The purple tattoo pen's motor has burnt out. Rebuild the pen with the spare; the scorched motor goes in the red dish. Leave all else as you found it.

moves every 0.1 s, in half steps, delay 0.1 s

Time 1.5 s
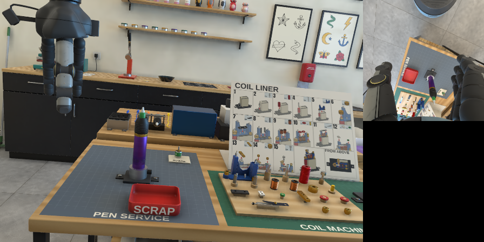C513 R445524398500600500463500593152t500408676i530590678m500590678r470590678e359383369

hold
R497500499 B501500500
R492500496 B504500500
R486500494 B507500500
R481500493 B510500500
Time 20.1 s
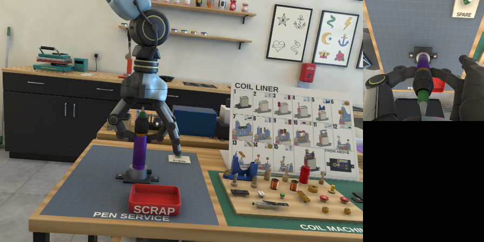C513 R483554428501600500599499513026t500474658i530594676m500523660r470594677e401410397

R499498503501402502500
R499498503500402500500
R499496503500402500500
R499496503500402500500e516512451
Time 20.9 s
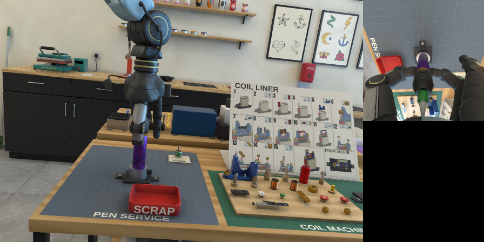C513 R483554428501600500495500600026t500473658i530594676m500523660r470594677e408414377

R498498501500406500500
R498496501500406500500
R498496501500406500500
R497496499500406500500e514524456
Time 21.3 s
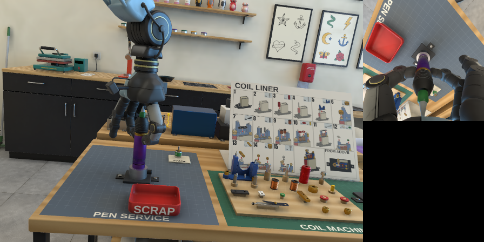C513 R483554428500600500430500572026t500473658i530594676m500523660r470594677e410418369

R497496499500408500500
R497496499500410500500
R498496501500410500500
R499496498500410500500
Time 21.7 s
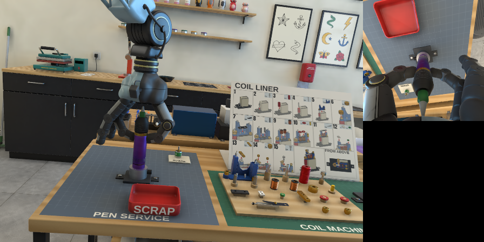C513 R483554428500600500400500501026t500473658i530594676m500523660r470594677e414425358

R499496498501412497500t500515492m500474485e511528461
R499496498501438497500t500507497m500487495
R500496500500474500500t500499500m500499500
Rm500500499
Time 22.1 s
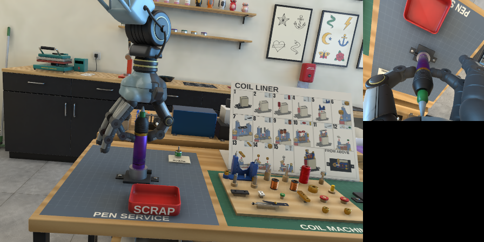C513 R483554428500600500410500457027t500473658i530594676m500523661r470594677e416429353

R500498500500504500500m500500499
R499500498500530500500t500500499m500500499
R500500500500564500500t500498499i500502499m500501499r500502499
R499500503500584500500t500494500i500507497m500506499r500507497
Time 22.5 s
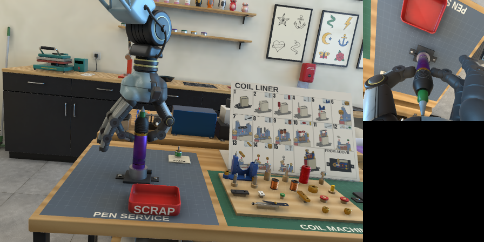C513 R483554428500600500404500472031t500471658i530594676m500525661r470594677e415428354

R500498500500590500500t500494500i500515492m500506499r500517491
R500498500500592500500t500496500i500522487r500522487
R501498502500592500500t500499500i500519488m500501500r500519487e489478533
R498500501500592500500t500501500i500514490
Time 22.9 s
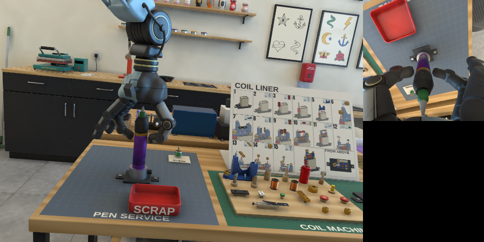C513 R483554428500600500412500547042t500466658i530616664m500531660r470617664e412421363

R500500500500594500500i500508494r500505495
R501500502501594502500i500505496r500505496
R501500502501592502500r500503497
R499500498500592500500i500501499r500504497
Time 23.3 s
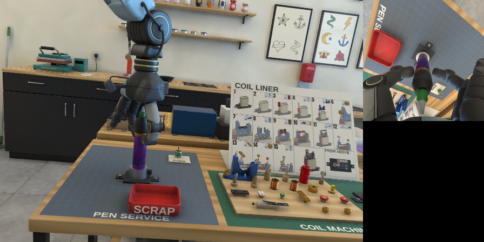C513 R483554429500600500464500593040t500467658i530624658m500531660r470619662e409416372

R500500500500594500500r500505496
R500498500500596500500r500505496
R502500499500596500500i500502498r500505496
R500500500500596500500r500503497
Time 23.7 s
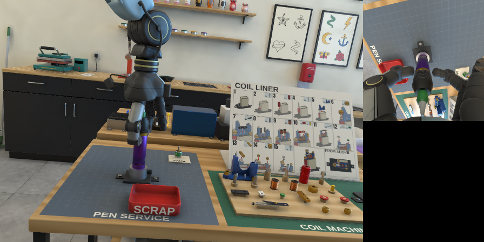C513 R483554428500600500527500596040t500467658i530623658m500531660r470622659e407413379

R500500500500598500500e489490539
R500500500498598501500
R499500498501596502500
R500498500500596500500
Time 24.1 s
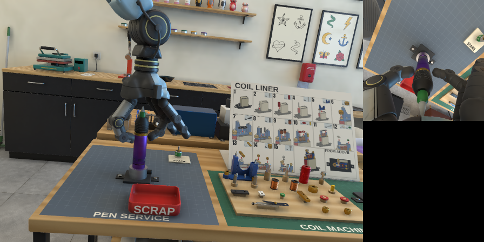C513 R483554428500600500585500552040t500467658i530623659m500531660r470625657e404411388

R499498498500598500500
R500500500500598500500
R499502498500598500500
R500500500500596500500
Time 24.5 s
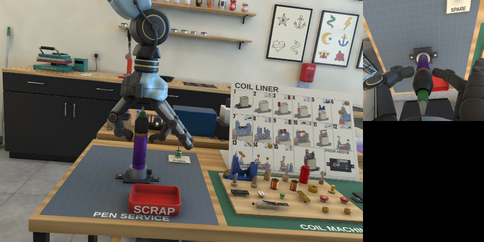C513 R483554428500600500598500480040t500467658i530623659m500531660r470625657e401409398

R498500501500596500500
R500500500498598501500
R499500498498598501500e489504539
R500500500500596500500
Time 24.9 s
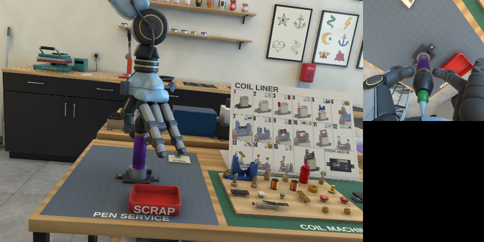C513 R483554428500600500558500419040t500467658i530623659m500531660r470625657e398409408

R497500499500596500500
R498500501500598500500
R498500501500598500500
R500500500500598500500i500503497
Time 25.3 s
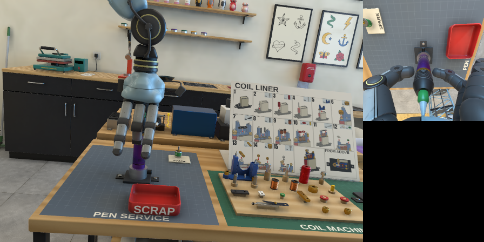C513 R483554428500600500478500402040t500467658i530623659m500531660r470625657e394411419

R500500500500596500500
R500500500498596501500
R500500500498598501500
R500500500500596500500
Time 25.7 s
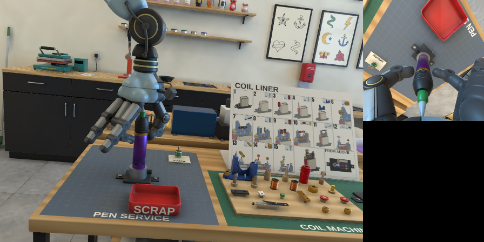C513 R483554428500600500418500443040t500467658i530622659m500531660r470625657e392414429

R500500500500592500500t500501500i500502498
R500500500500564500500t500505500m500496500
R500500500500528500500t500508500m500493500
R499500498t500510500m500490500
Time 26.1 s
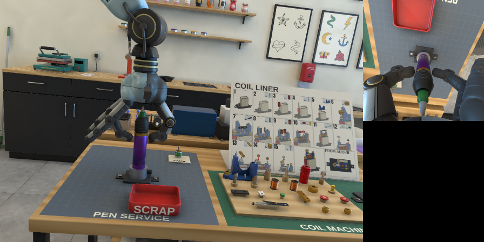C513 R483554429501600500401501487036t500469658i530622660m500529660r470625657e390416435

R499500498t500501499m500497499r500499501
Rt500505496i500500499m500489494r500494505
Rt500512493i500497503m500480488r500493506
R499500498500498500500t500515492i500494505m500476486r500492506
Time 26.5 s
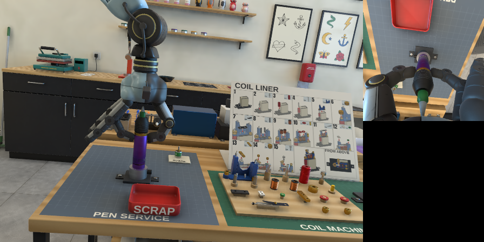C513 R483554428500600500401500488027t500473657i530618663m500523659r470620661e390416435

R499498498500470500500i500493505r500492506
R499498498500432500500t500517492i500493505m500475487r500492506
R499498498500412500500i500494504r500492505
R499496498500406500500i500493504r500492505
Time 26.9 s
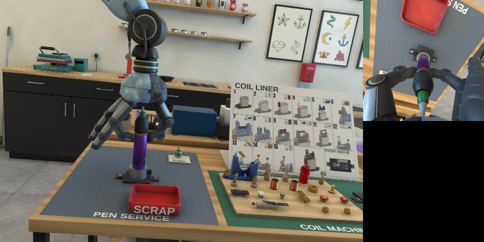C513 R483554428500600500414500448026t500473657i530611668m500523659r470611667e391414430

R500498500500404500500i500493504r500492505e514482450
R502498499502404499500i500493504r500492505
R502498499502402499500i500493504r500492505
R502498499502402499500i500494503r500493504
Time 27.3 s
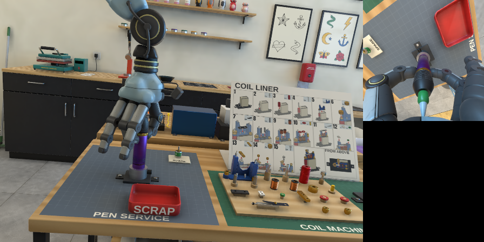C513 R483554428500600500463500407026t500474657i530604672m500523659r470603673e394412422

R502498499502402499500
R502496499502402499500i500496502m500474486
R502496499500402500500
R503498501500402500500i500497501r500499500
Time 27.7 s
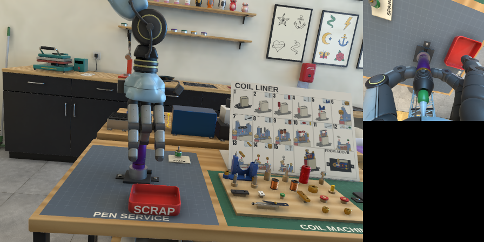C513 R483554428500600499545499410026t500474657i530597675m500523659r470597676e397410411

R503498501502402499500
R503496501502402499500
R503496501500402500500i500499500r500498500
R501496502500402500500
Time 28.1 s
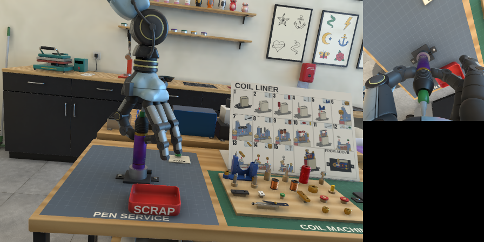C513 R483554428501600500590499456026t500474657i530595676m500523659r470596676e399409404

R501496504501402502500
R501496504501402502500e517506448
R501496504500402500500
R499496503502402499500
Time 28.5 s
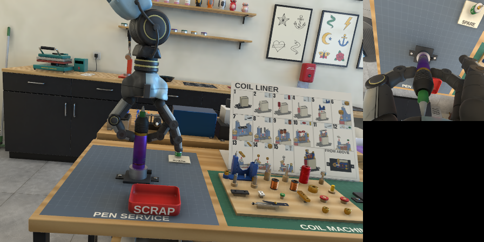C513 R483554428501600500592500538026t500474657i530594676m500523659r470594676e403410392

R499496504500402500500
R499496503500402500500
R499496503500402500500
R499496503501402502500
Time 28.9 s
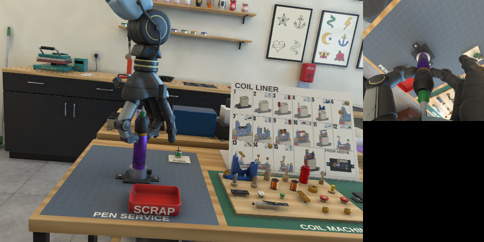C513 R483554428501600500550499587026t500474657i530594676m500523659r470594676e405411384

R499496503500404500500
R497496503500406500500
R497496503500406500500
R496496501500406500500e514520456
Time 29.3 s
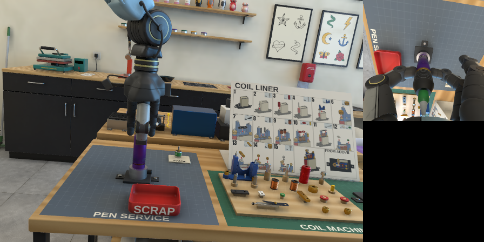C513 R483554428500600500470500596026t500473657i530594676m500523659r470594676e409416373

R496494501499406498500
R498496501499406498500
R498496501500406500500
R498494501500408500500
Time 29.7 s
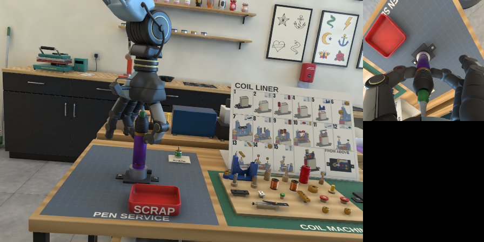C513 R483554428500600500420500560026t500473657i530594676m500523659r470594676e411419366

R497494499500408500500
R497494499499410498500e513526460
R499500498499410498500
R500502500500410500500
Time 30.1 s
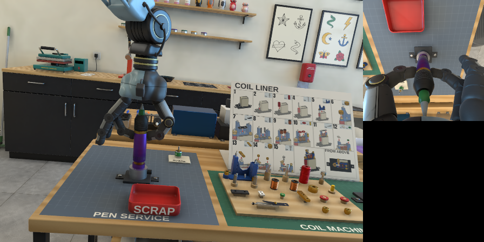C513 R483553428501600500400501494026t500474657i530594676m500523659r470594676e414424357

R500498500500434500500
R500492500500472500500
R498492501
hold
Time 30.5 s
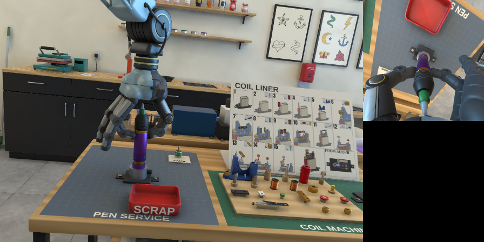C513 R483552428500600500410500457026t500474657i530594676m500523659r470594676e415428352

hold
R500488500499500503500
R500474500
R500456500499500503500
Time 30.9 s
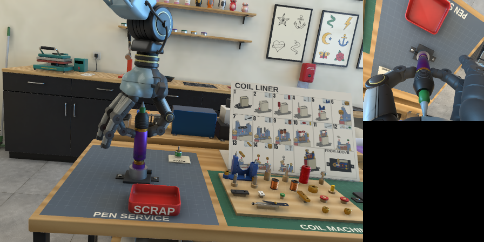C513 R483551428499600500410499457026t500474657i530594676m500523659r470594676e415428353

R498438501499502503500
R498426501500510500500
R497426497500520500500
R485444484500528500500e467462489
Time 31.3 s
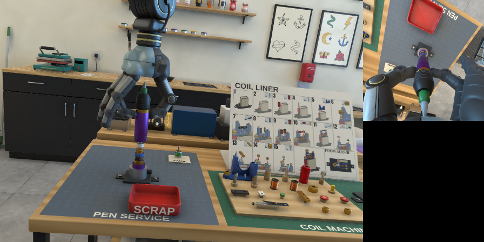C513 R483537428499600499408498462026t500474657i530594676m500523659r470594676e411422353

R468468470500534500500
R448486453500542500500
R435494439501548502500
R427498433501550502500
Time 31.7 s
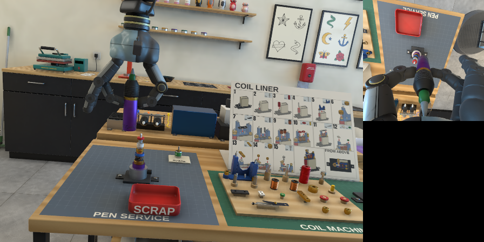C513 R474531421499600500401499489026t500474657i530594676m500523659r470594676e402412350

R426500431501550502500
R430504438501548502500
R439512446499546503500
R460536460499544503500
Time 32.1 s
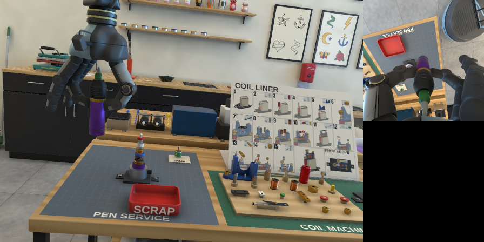C513 R459532406499600501404499527026t500474657i530594676m500523659r470594676e387399345

R479560479501540502500
R493582492501530502500
R499594498498520501500e554538511
R500594500498512501500
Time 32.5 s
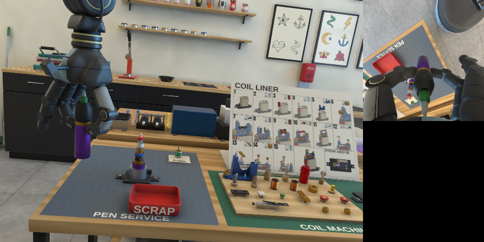C513 R454549402498600501415498553026t500474657i530594676m500523659r470594676e390402348

R499586503500504500500
R499562503
R500542500
R499526498
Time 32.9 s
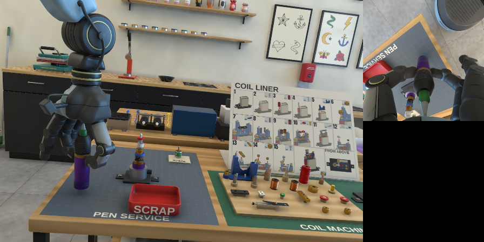C513 R454563402498600501416498555026t500474657i530594676m500523659r470594676e398408349

R500516500t500512495m500479489
R500506500t500504498m500492497
Rt500499500m500499500
Rm500500501
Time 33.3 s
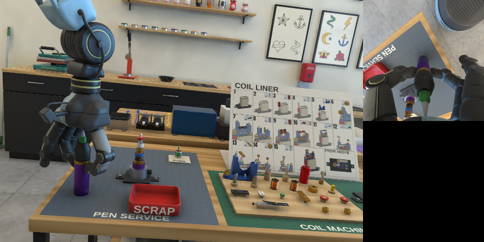C513 R454566402498600501416498554029t500472657i530594676m500525660r470594676e400410350

Rt500499500m500500499
Rt500499500m500500499
Rt500497500i500504498m500503499r500504498
Rt500493501i500513494m500507500r500512494
Rt500490502i500517491m500511500r500516491
Rt500493501i500516490m500507501r500520488
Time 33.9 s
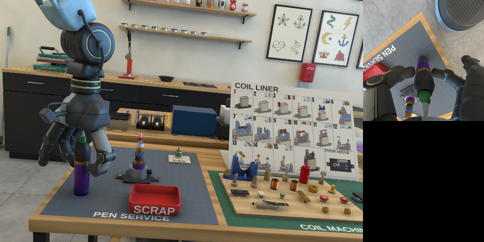C513 R454566402498600501416498554038t500468657i530603673m500530660r470601672e400410350

Rt500497500i500516489
Ri500513490r500510493
Ri500509493m500499500r500508494
Ri500503497r500507495
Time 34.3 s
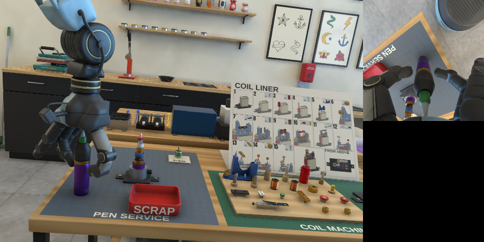C513 R454566402498600501416498554049t500463658i530621660m500535660r470619662e400410350

Ri500505496
hold
Ri500503497
R501500502r500501499
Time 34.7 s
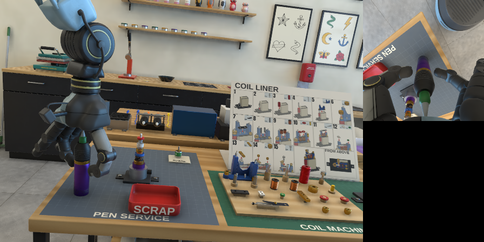C513 R454566402498600501416498554048t500463658i530625657m500535660r470623658e400410350

R505500511
R513500523499500498500t500501500m500498500
R529500539499500496500t500505500m500496500
R543496550t500504499i500498502m500493497r500500499
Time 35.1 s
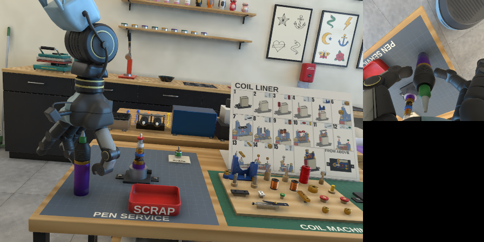C513 R458566407500600501416499554045t500464658i530625657m500533660r470623659e402411353

R561492554t500500501i500501500m500499500r500502498
R575486554499500498500t500502500m500499500
R576486550r500503497
R567488546r500505496
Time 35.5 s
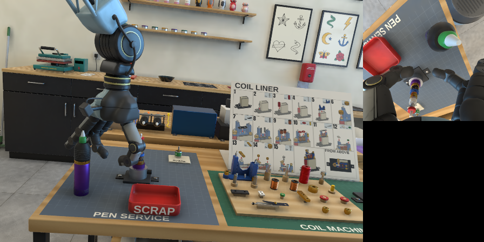C513 R473564418500600500416500554040t500467658i530625657m500530660r470621660e409418360

R549494541t500501500
R535498537r500504497
R523500533r500501499
R518498524
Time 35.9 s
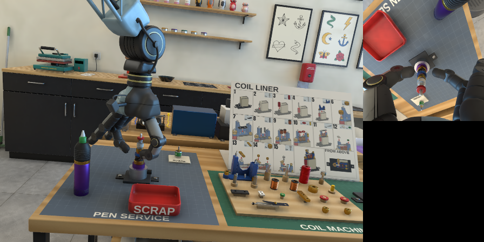C513 R481563426500600500416500554039t500467658i530624657m500530660r470626656e413422364

R509498514
R501500504500500500500r500502498
hold
hold
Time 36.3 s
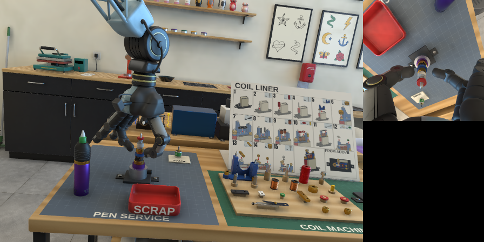C513 R482563428500600500416500554039t500467658i530624657m500530660r470623659e415424366

Rt500502500m500499501r500502498
Rt500506500m500495501
Rt500509500m500492500
Rt500511500m500490500
Rt500510500m500495500
